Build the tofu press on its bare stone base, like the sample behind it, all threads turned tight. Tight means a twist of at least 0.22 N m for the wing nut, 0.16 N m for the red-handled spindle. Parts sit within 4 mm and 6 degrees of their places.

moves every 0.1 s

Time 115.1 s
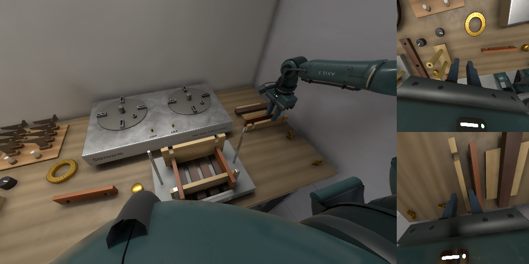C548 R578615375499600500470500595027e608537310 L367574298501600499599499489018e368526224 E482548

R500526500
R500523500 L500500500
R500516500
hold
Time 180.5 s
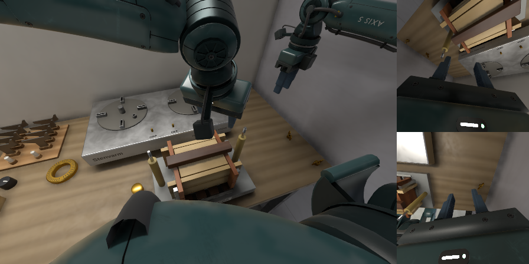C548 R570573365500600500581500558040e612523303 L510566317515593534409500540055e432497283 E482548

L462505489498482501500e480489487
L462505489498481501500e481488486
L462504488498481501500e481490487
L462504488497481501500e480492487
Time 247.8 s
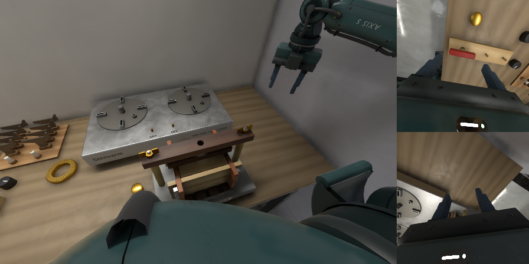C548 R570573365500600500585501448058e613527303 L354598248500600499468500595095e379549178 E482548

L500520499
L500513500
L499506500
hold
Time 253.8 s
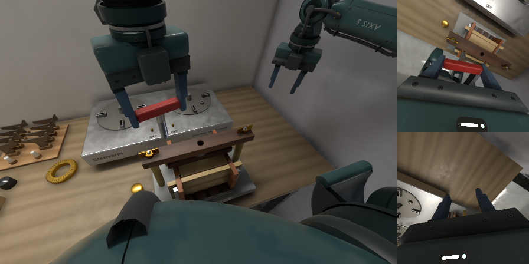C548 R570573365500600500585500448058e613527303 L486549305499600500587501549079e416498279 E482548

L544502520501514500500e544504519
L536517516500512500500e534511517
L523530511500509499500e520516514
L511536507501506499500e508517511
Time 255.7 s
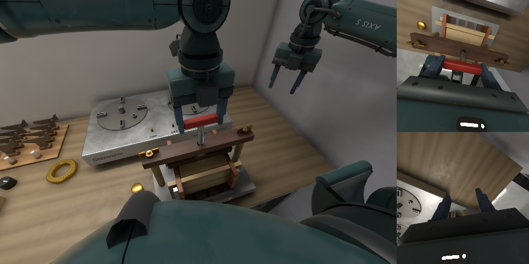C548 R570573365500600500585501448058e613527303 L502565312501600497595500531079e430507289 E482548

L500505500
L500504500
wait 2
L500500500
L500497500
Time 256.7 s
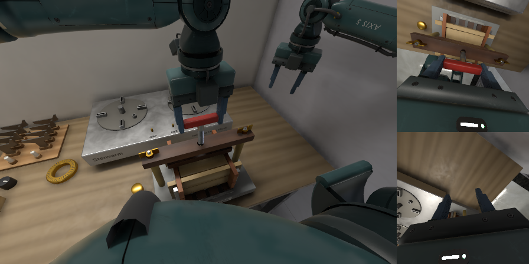C548 R570573365500600500585501448058e613527303 L502565312501600497595500531079e430507289 E482548

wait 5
L500500500
L500501500
L500503500
L500504500
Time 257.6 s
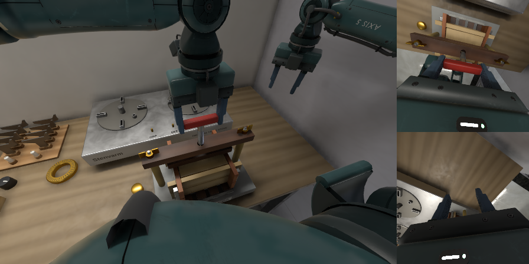C548 R570573365500600500585501448058e613527303 L502566312501600497595500531079e430508289 E482548

L500505500
L501505500
hold
hold
L500502500500500500500
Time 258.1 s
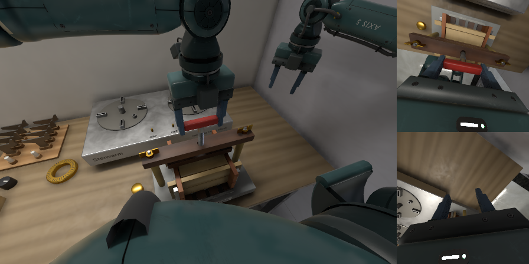C548 R570573365500600501585501448058e613527303 L502567312501600497595500531079e431508289 E482548

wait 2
L500500500
L500497500
L500495500
L500494500
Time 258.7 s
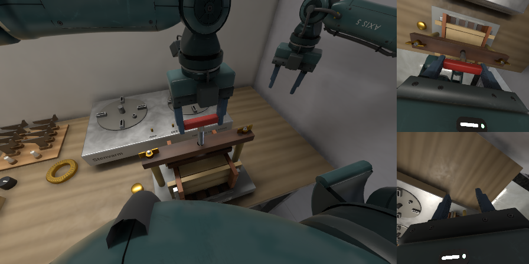C548 R570573365500600500585501448058e613527303 L502565312501600497595500531079e431508289 E482548

L500496500
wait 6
L500500500
L500501500
L500503500
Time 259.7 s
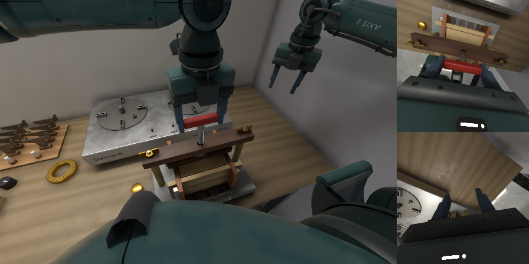C548 R570573365500600500585501448058e613527303 L502565312501600497595500531079e431508289 E482548

L500505500
L500505500
L500504500
hold
L500503500
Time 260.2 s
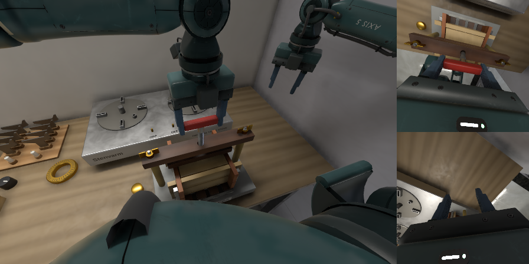C548 R570573366500600501585501448058e613527303 L502567312501600497595500531079e430508289 E482548

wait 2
L500500500
R500500500 L500498500
L500495500
R500499500500501500500 L500494500
L500496500
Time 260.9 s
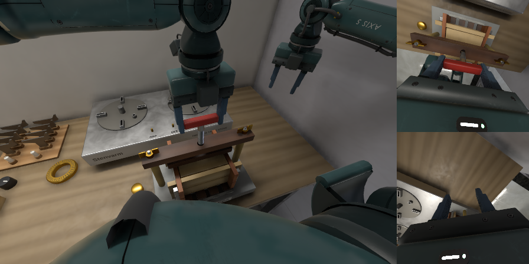C548 R570573365500600500585501447058e613527303 L502565312501600498595500531079e431508289 E482548

R500500500
hold
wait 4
L500500500501500501500
L500501500
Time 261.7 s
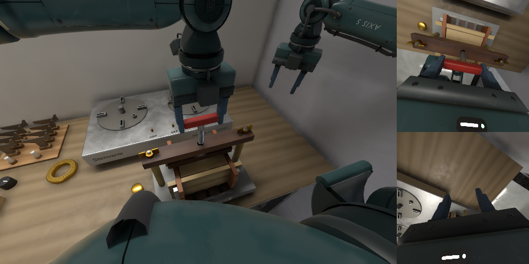C548 R570573365500600500585501447058e613527303 L502565312500600498595500531079e431508289 E482548

L500503500
L500504501
L500505501
L500504500
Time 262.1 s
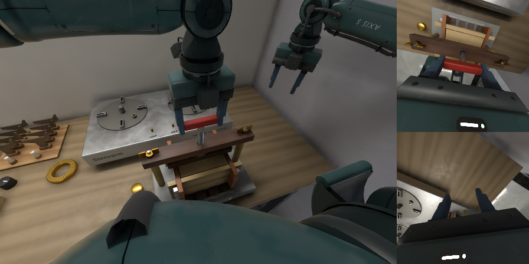C548 R570573365500600500585501447058e613527303 L502567313500600498595501531079e431508289 E482548

hold
hold
L500500500
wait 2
L500503499
L500506499
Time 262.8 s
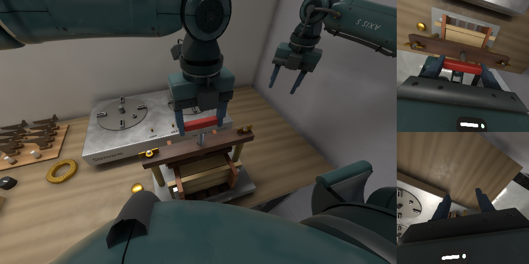C548 R570573365500600500585501447058e613527303 L502568313500600499595501531079e431509289 E482548

L500509500e500501500
L500511500
L500510500
L500508499
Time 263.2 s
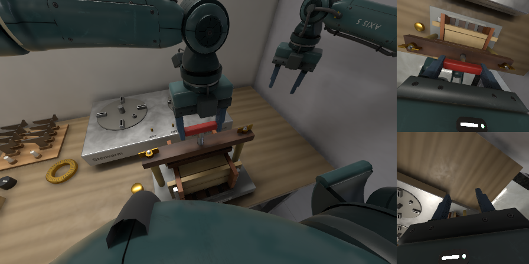C548 R570573365500600500585501447058e613527303 L502572312500600498595501531079e431510290 E482548

hold
L500501500
hold
hold
L500502500500500500514
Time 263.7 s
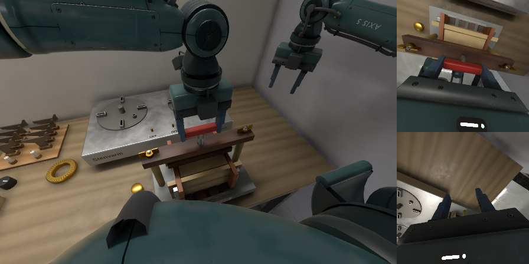C548 R570573365500600500585501447058e613527303 L502573312500600498595501531080e431510290 E482548

hold
hold
hold
L500500500500488500500
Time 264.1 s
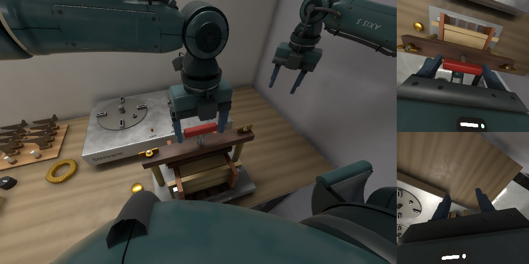C548 R570573365500600500585501447058e613527303 L502573312500600498595501532093e431510290 E482548

L500499500500466500500
L500499500500463500500
L500500500500479500500
hold
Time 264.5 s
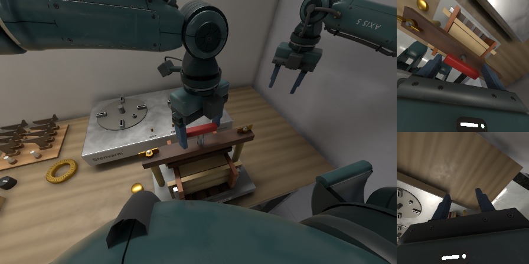C548 R570573365500600500585501447058e613527303 L502573312500600499575501566093e431508289 E482548

L500500500
hold
L491496501e494494497
L475489504501500501500
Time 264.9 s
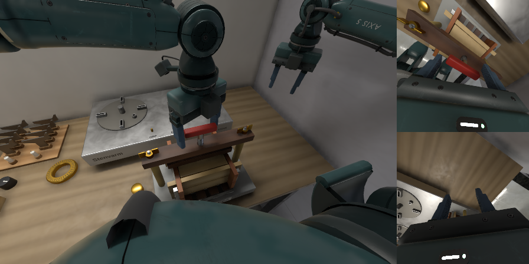C548 R569573365499600500585501447058e612527303 L499572313500600499575501566093e430508289 E482548

L478487499
L501493486
L517499475
L515501469
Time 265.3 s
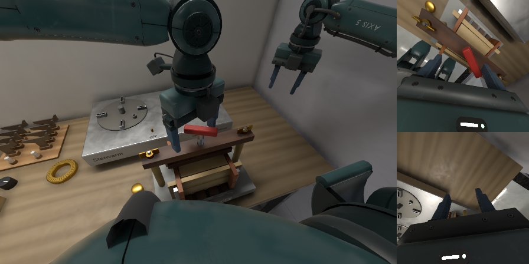C548 R570574365500600500585501447058e612527303 L499570306499600500575501566093e427505287 E482548

L503501469
L490501471
L479500480
L471500491e473497488
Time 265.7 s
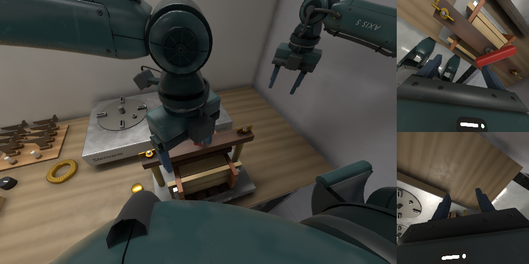C548 R570573365500600500585501447058e612527303 L494570296500600500575501566094e422503284 E482548

L469501504
L472501517
L481501526500500501500
L491501531
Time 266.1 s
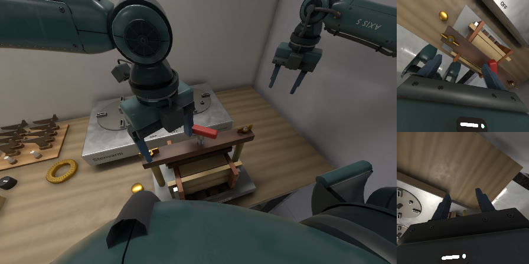C548 R570573365500600500585501447058e613527303 L484570304499600499575501566093e414504281 E482548

L505501529
L517500525
L526500514
L531501502
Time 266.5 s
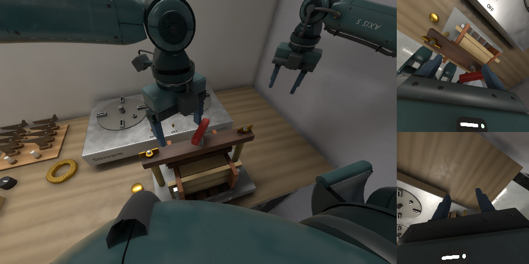C548 R570573365500600500585501447058e613527303 L492570312499600499575501566093e421506285 E482548

L530501489
L524500478e517492501
L514500471e506490497
L502501468e496492495
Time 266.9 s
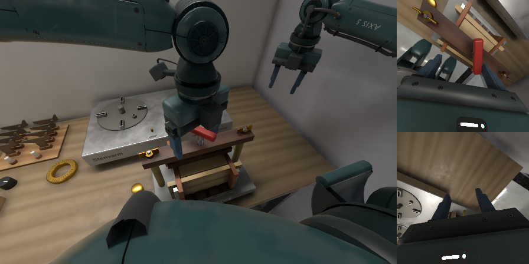C548 R570573365500600500585501447058e612527303 L500571302499600500575501566093e428504286 E482548

L488501473e485495493
L477501481e476497491
L471500493e472500490
L469500505
